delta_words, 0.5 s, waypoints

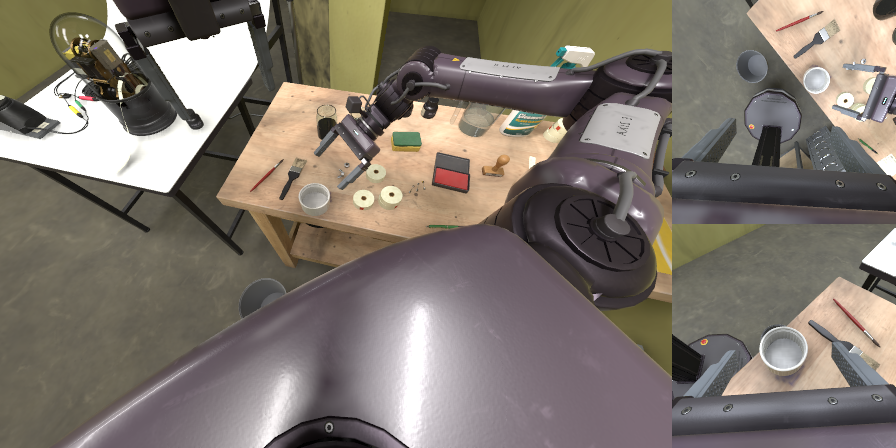R -14 446 395, -68 64 -36, -52 -7 85, 110. L -148 186 296, 0 100 0, 85 0 52, 110. Camera 579, 0 89 46, 100 0 0

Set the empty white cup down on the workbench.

done
